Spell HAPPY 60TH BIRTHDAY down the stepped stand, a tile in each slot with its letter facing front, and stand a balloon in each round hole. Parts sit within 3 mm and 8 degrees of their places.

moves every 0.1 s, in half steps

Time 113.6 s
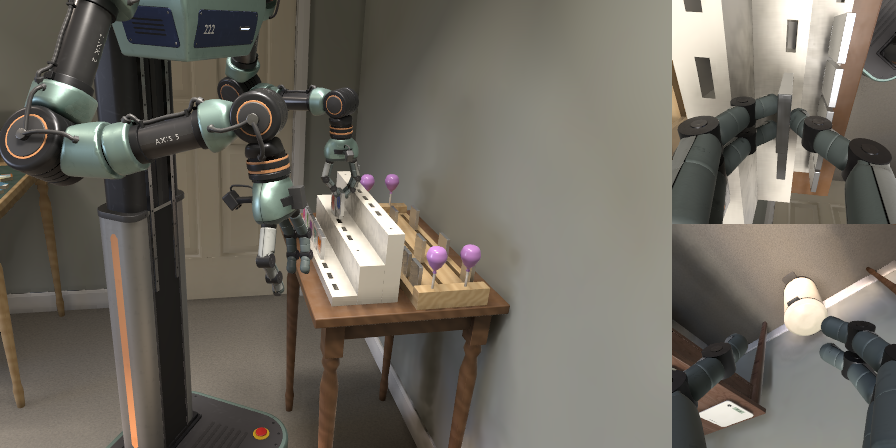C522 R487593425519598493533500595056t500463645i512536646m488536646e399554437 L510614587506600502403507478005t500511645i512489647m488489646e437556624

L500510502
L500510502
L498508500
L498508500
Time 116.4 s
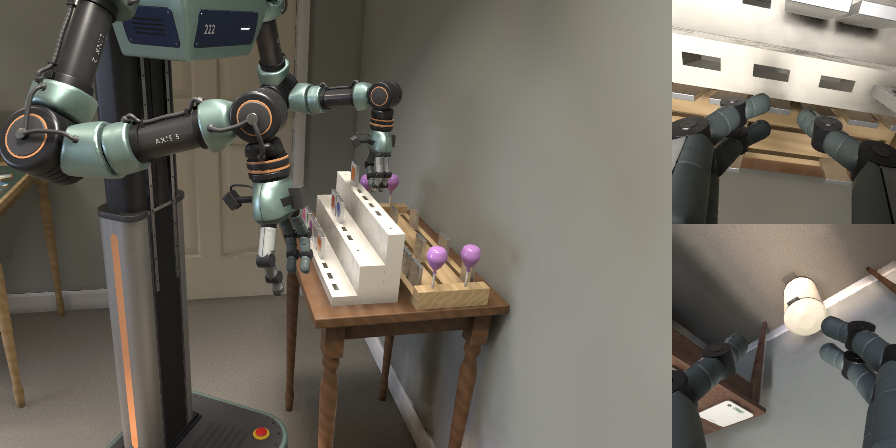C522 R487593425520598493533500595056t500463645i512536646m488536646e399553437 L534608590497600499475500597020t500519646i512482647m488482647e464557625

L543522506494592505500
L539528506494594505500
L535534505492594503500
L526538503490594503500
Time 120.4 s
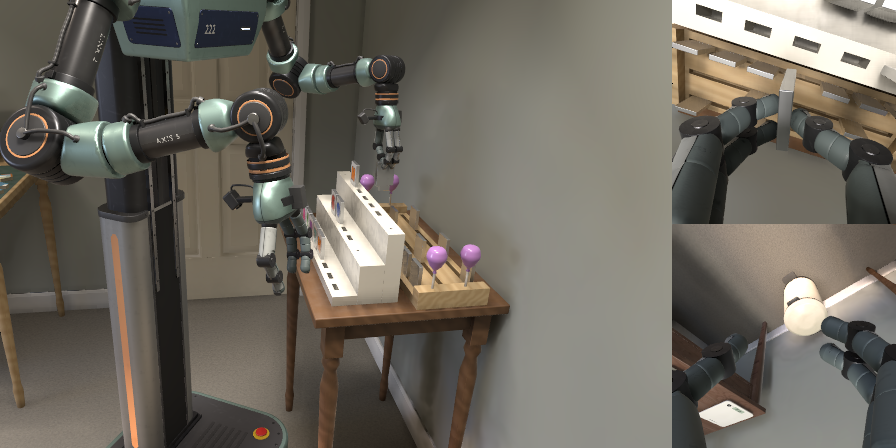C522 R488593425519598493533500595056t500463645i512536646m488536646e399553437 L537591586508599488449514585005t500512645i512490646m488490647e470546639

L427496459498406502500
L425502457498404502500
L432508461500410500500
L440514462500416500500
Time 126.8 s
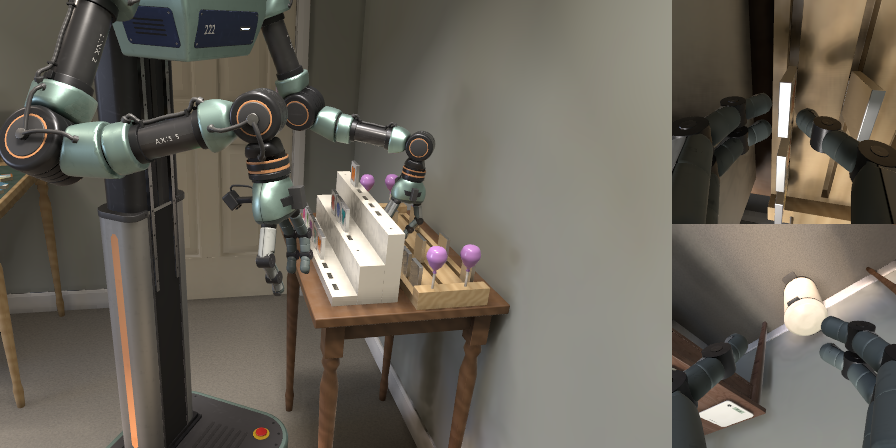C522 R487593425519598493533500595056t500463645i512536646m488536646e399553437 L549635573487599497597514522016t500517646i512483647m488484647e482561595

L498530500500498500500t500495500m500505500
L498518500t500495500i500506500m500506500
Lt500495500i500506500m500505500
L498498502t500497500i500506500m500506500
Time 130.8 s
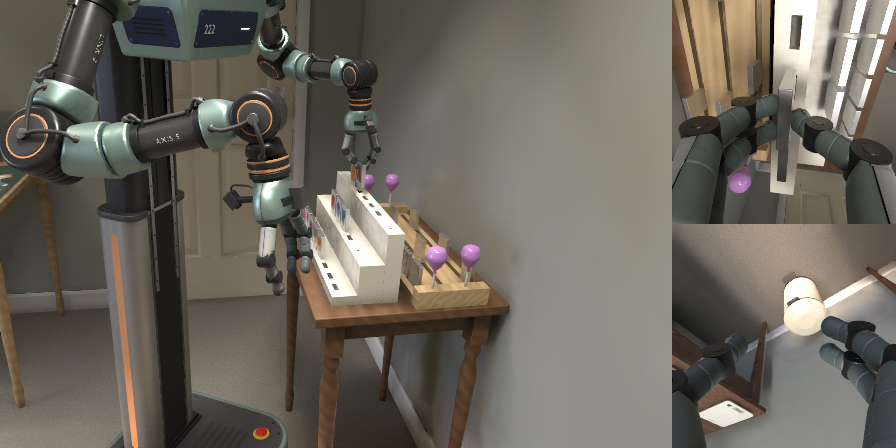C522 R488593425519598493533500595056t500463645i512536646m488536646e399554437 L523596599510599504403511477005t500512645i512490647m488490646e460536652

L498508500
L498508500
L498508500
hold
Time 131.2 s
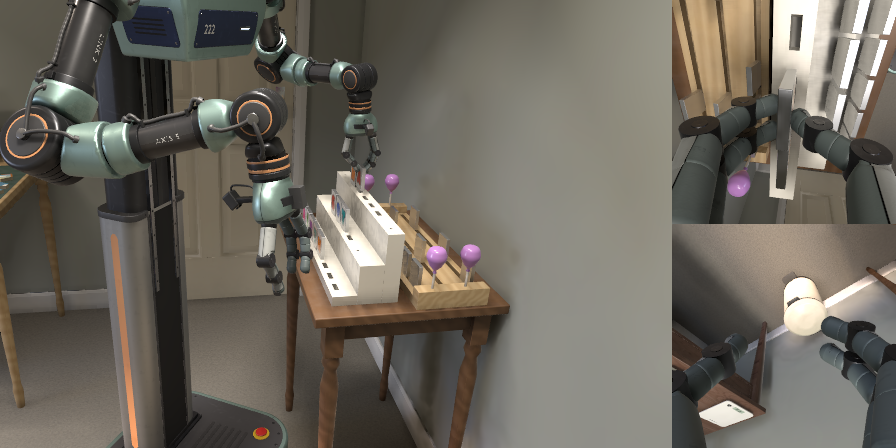C522 R487593425519598493533500595056t500463645i512536646m488536646e399554437 L523598599510599504403511477005t500512645i512490647m488490646e458538650

L496500500
hold
hold
L498506500t500492497i500506498m500506498
L498510500t500497499i500502499m500502499
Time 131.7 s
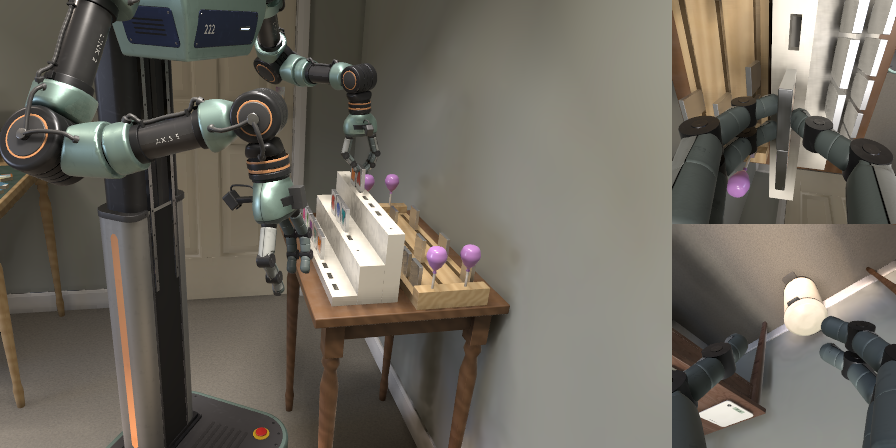C522 R487593425519598493533500595056t500463645i512536646m488536646e399554437 L523599599510599504403511477005t500512645i512490647m488490646e458539649

L498506500t500501500i500499500m500499500
L498502500t500502500i500498500m500498500
Lt500503500i500497500m500497500
L498494500t500503500i500497500m500497500
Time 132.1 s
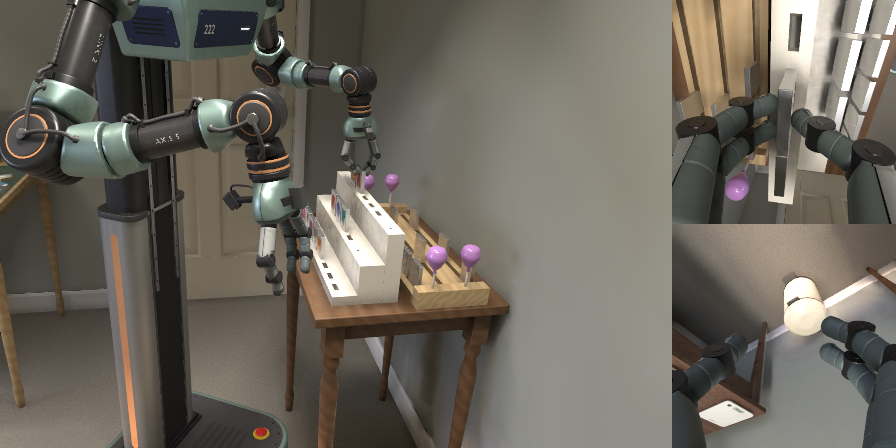C522 R487593425519598493533500595056t500463645i512536646m488536646e399554437 L523600599510599504403511477010t500514645i512487647m488487647e457540648

L498478500i500496500m500497500
L500464498t500503500i500496500m500496500
L507464485t500503500i500496500
L515474470m500497500
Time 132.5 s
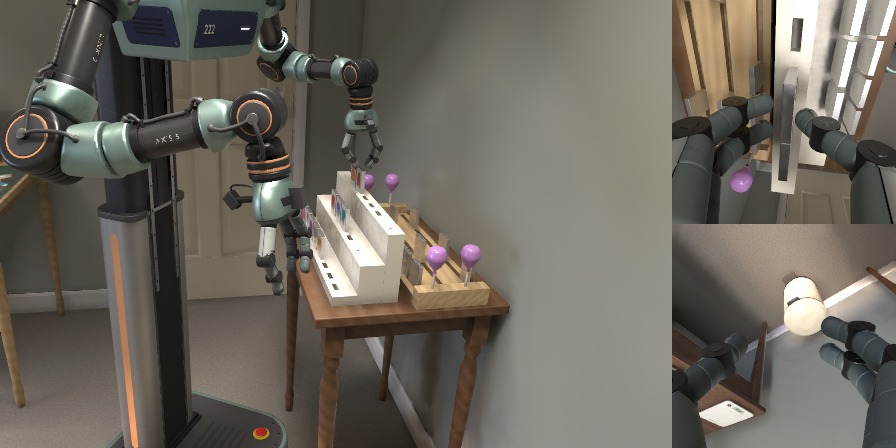C522 R487593425519598493533500595056t500463645i512536646m488536646e399554437 L524595597510599504403511477018t500518645i512483647m488483647e460538649

L524492457500506500500
L529508449500512502500
L529516445502524502500
L528520443505552506500
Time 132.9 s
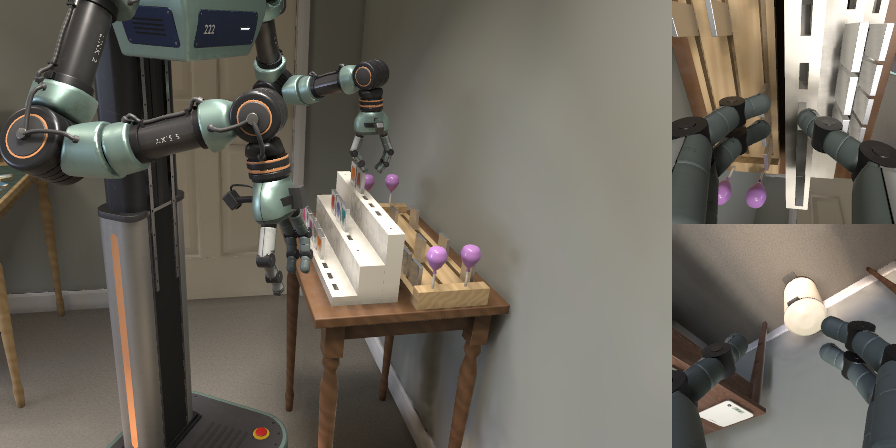C522 R487593425519598493533500595056t500463645i512536646m488536646e399554437 L530596587509600503401510487020t500519645i512482647m488482647e460556627

L529520445505576508500
L533520444505586508500
L532520442503590508500
L534520440503596508500
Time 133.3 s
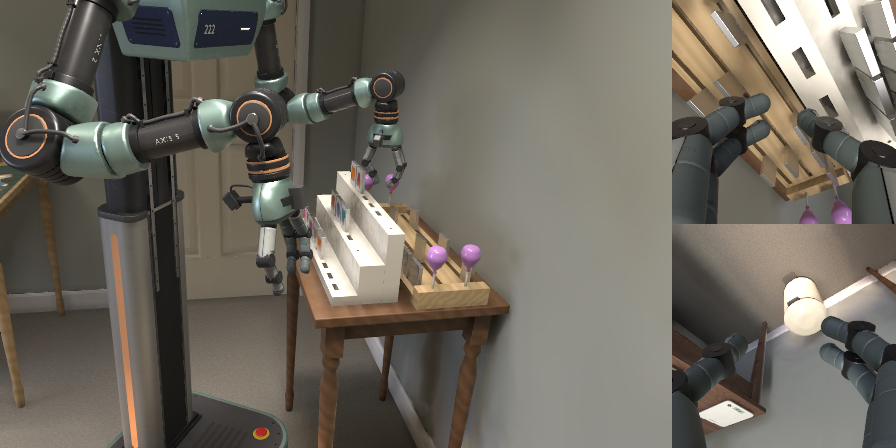C522 R487593425519598493533500595056t500463645i512536646m488536646e399553437 L537600574504600502411503546020t500519645i512481647m488482647e464564603

L536520438501598506500
L536522436499598506500
L534522438499598506500
L534520440497596506500
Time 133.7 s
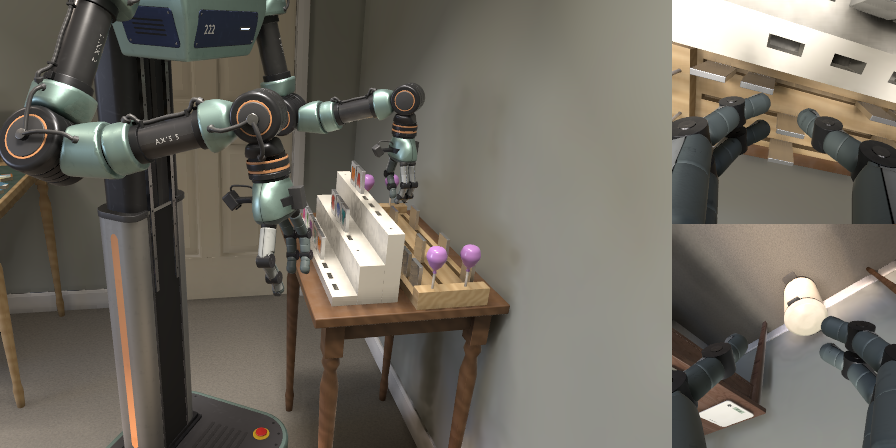C522 R487594425519598493533500595056t500463645i512536646m488536646e399553437 L545606560499600500465499594020t500519645i512481647m488482647e472564586

L536520440495596507500
L538522438492600505500
L536524438492598505500
L532532442490598505500
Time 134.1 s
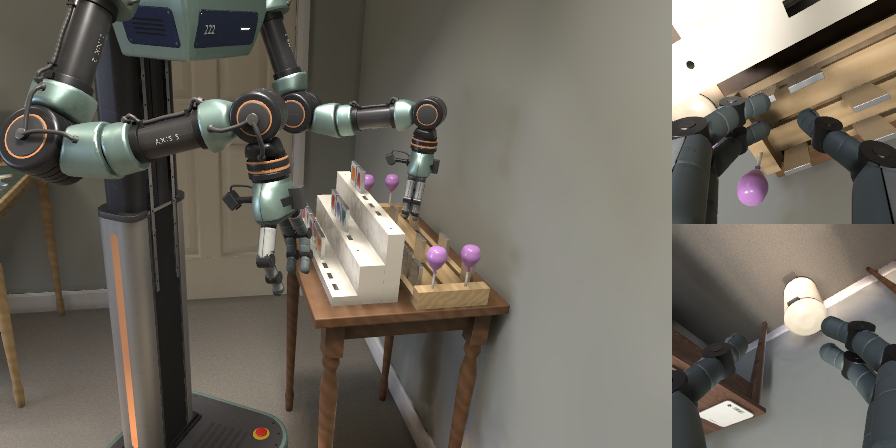C522 R487593425520598493533500595056t500463645i512536646m488536646e399553437 L553611546493600499536504593020t500519645i512481647m488482647e483559574

L529540449490598503500
L520554464488596503500
L512562479486592503500
L505562491488574501500
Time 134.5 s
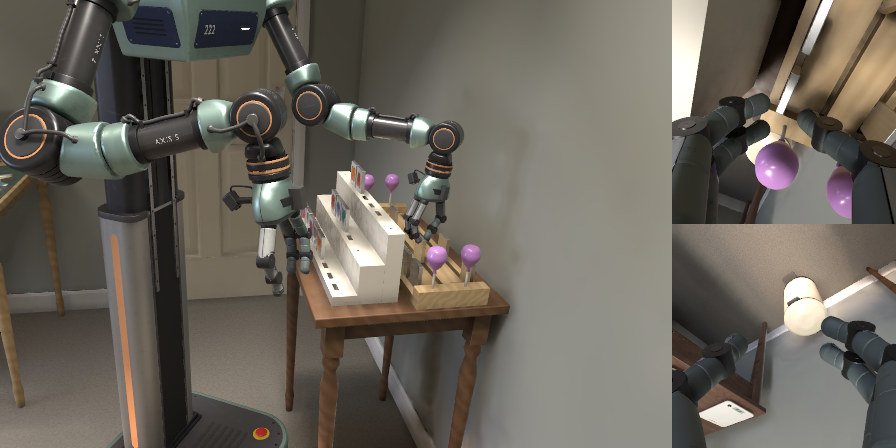C522 R487594425519598493533500595056t500463645i512536646m488536646e399553437 L558623537488599497588512545020t500519645i512481647m488482647e492553569

L500552500492548501500
L498530502496524500500
L498510502
L498500502498502498500
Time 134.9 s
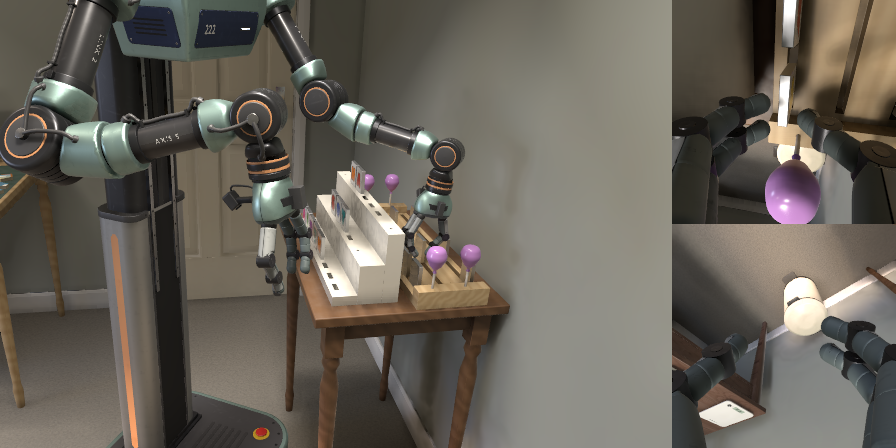C522 R487593425519598493533500595056t500463645i512536646m488536646e398553437 L559630537486599497596514523020t500519645i512481647m488482647e495551568

hold
L498498504500500500500
hold
hold
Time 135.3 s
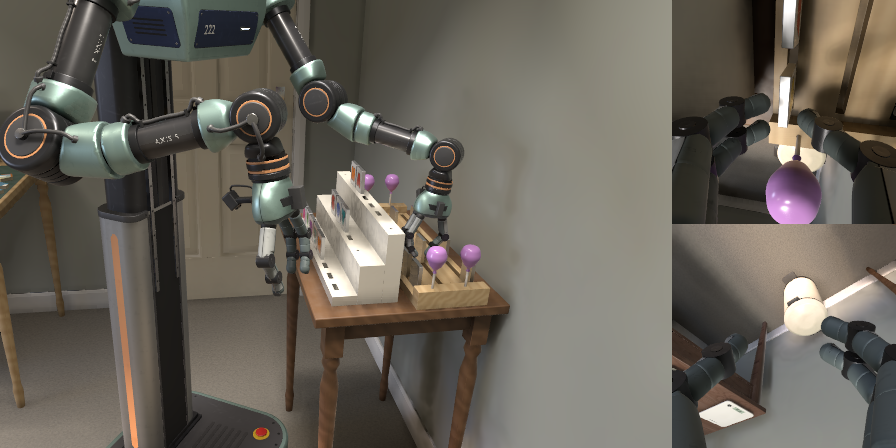C522 R487594425519598493533500595056t500463645i512536646m488536646e399553437 L559630537486599496596514523020t500519645i512481647m488482647e495551568

L496510500
L494522501
L492526501
L494524503t500497500i500504500m500504500
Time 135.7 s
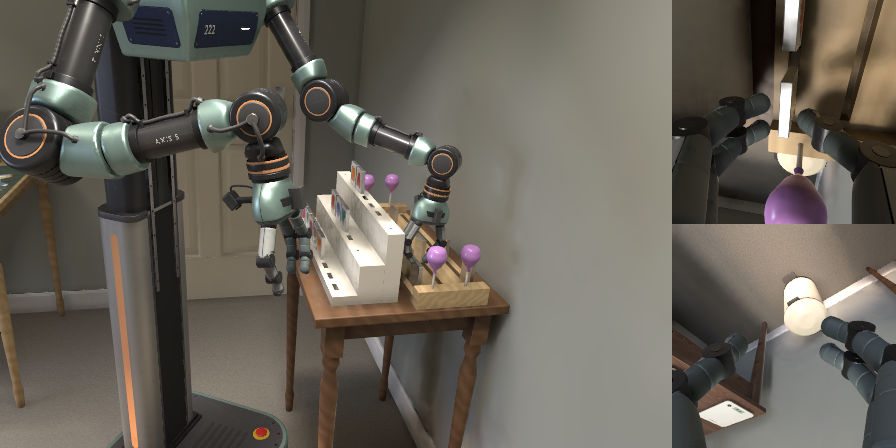C522 R487594425520598493533500595056t500463645i512536646m488536646e399553437 L558635537486599497596514523020t500519645i512482647m488482647e496551568

L496522502t500495500i500506500m500505500
L498518502t500495500m500505500
L500510502t500495500i500506500m500505500
L498504502502500500500t500495500i500506500m500505500
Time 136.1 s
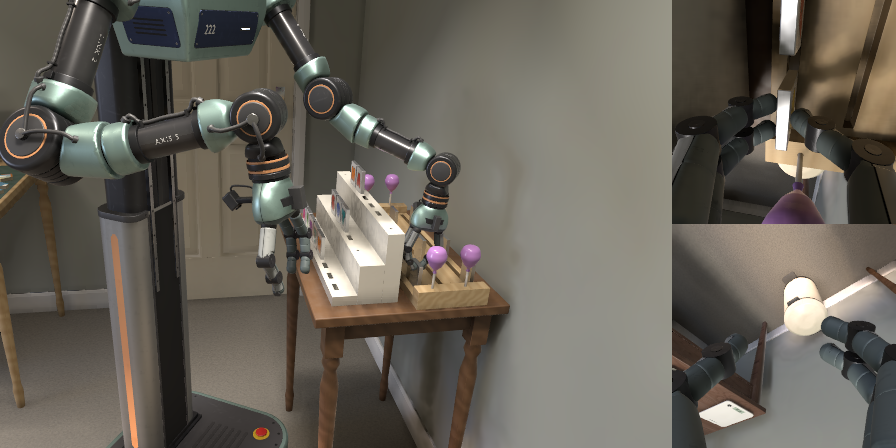C522 R487594425520598493533500595056t500463645i512536646m488536646e399553437 L558639537486599497596514523008t500513645i512488647m488487647e498549568

Lt500495500i500506500m500505500
Lt500498499i500502499m500502499
L498498502t500495497i500505497m500504497
L498496502t500491495i500508496m500507496
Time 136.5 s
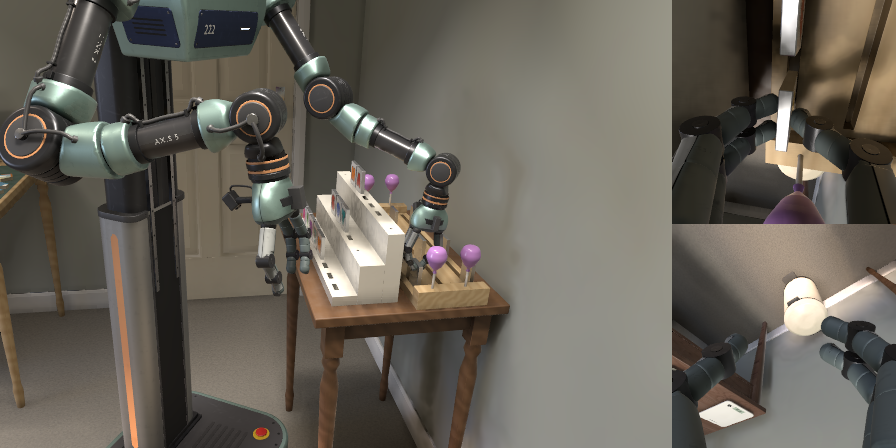C522 R487594425520598493533500595056t500463645i512536646m488536646e399553437 L557639537486599498596514523006t500512645i512489647m488489646e498549567

L500480502t500489495i500509496m500508497
L498458502498496500500i500508497
L496436502498468500500
L496420502500434500500
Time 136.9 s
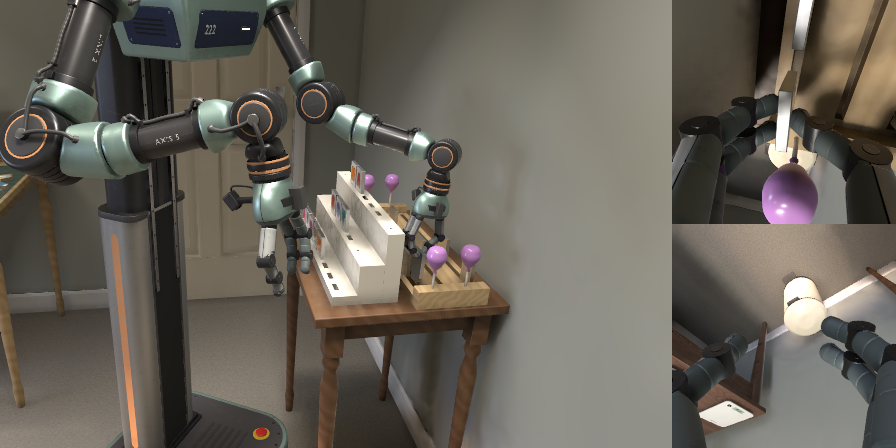C522 R488594425519598493533500595056t500463645i512536646m488536646e399553437 L558631537487599495594514532005t500512645i512490647m488489646e494553569

L498412502502416500500
L498412502500408500500
L496410504500404500500
L495412509500404500500
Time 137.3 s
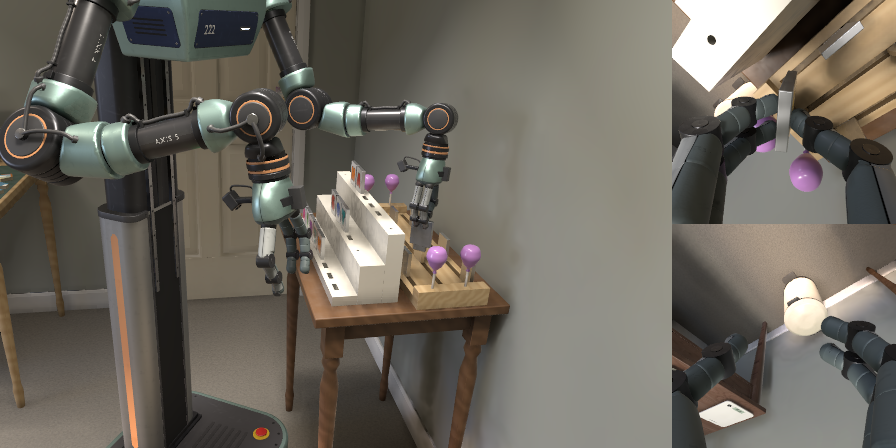C522 R487594425519598493533500595056t500463645i512536646m488536646e399553437 L557612537493599489553513584005t500512645i512490647m488489646e487557572

L490420519500406500500
L484424536500404500500
L474442557500404502500
L467460570500406502500
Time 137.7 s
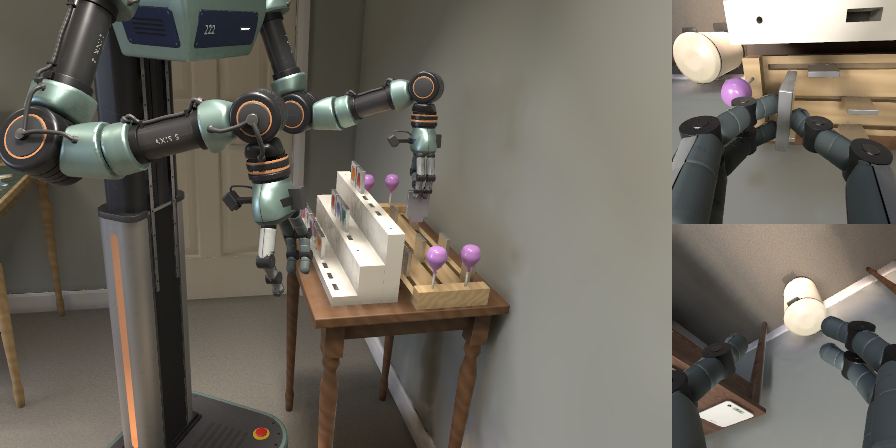C522 R487594425519598493533500595056t500463645i512536646m488536646e399553437 L554596544503599487486513598005t500512645i512490647m488489646e480560577

L464474578500404500500
L464482582500404500500
L464486582500404502500
L466486578500406502500
